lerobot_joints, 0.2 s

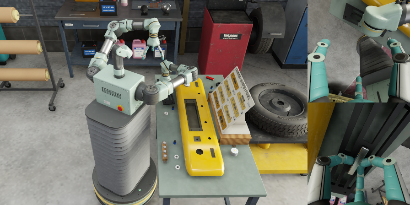R joints 91 23 -105 96 -118 89 102, 500 -89 26, 0 0 -100, -56 83 0, 11, tips 0 -21 132, 10 7 130, -3 7 132. L joints 122 11 -91 83 -101 122 -57, 453 -1 353, 0 0 -100, 0 -100 0, 142, tips 0 82 147, 71 -41 147, -71 -41 147. Torso joints 322. Base. Camera -1075 -847 1382, 67 36 -65, 49 -87 2
{"right_j1.pos": 90.6, "right_j2.pos": 23.4, "right_j3.pos": -105.4, "right_j4.pos": 96.2, "right_j5.pos": -117.7, "right_j6.pos": 89.3, "right_j7.pos": 102.2, "right_grip.pos": 8, "right_thumb_x.pos": 0.0, "right_thumb_y.pos": -20.6, "right_thumb_z.pos": 132.2, "right_index_x.pos": 10.0, "right_index_y.pos": 7.0, "right_index_z.pos": 130.0, "right_middle_x.pos": -2.9, "right_middle_y.pos": 6.9, "right_middle_z.pos": 131.9, "left_j1.pos": 122.2, "left_j2.pos": 10.7, "left_j3.pos": -91.1, "left_j4.pos": 83.2, "left_j5.pos": -100.9, "left_j6.pos": 121.6, "left_j7.pos": -57.2, "left_grip.pos": 100, "left_thumb_x.pos": 0.0, "left_thumb_y.pos": 82.0, "left_thumb_z.pos": 146.6, "left_index_x.pos": 71.1, "left_index_y.pos": -41.1, "left_index_z.pos": 146.5, "left_middle_x.pos": -71.1, "left_middle_y.pos": -41.0, "left_middle_z.pos": 146.5, "t1.pos": 322.1, "forward.pos": 0.0, "left.pos": 0.0, "turn_left.pos": 0.0}

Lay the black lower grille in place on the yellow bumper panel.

{"right_j1.pos": 97.5, "right_j2.pos": 30.7, "right_j3.pos": -105.4, "right_j4.pos": 105.8, "right_j5.pos": -114.6, "right_j6.pos": 92.3, "right_j7.pos": 102.0, "right_grip.pos": 0, "right_thumb_x.pos": 0.0, "right_thumb_y.pos": -9.6, "right_thumb_z.pos": 125.6, "right_index_x.pos": 1.9, "right_index_y.pos": 1.2, "right_index_z.pos": 123.6, "right_middle_x.pos": 6.7, "right_middle_y.pos": -4.3, "right_middle_z.pos": 120.4, "left_j1.pos": 122.4, "left_j2.pos": 10.7, "left_j3.pos": -91.1, "left_j4.pos": 83.1, "left_j5.pos": -100.9, "left_j6.pos": 121.8, "left_j7.pos": -57.3, "left_grip.pos": 100, "left_thumb_x.pos": 0.0, "left_thumb_y.pos": 82.0, "left_thumb_z.pos": 146.6, "left_index_x.pos": 71.1, "left_index_y.pos": -41.1, "left_index_z.pos": 146.5, "left_middle_x.pos": -71.1, "left_middle_y.pos": -41.0, "left_middle_z.pos": 146.5, "t1.pos": 321.1, "forward.pos": 0.0, "left.pos": -0.1, "turn_left.pos": 0.0}
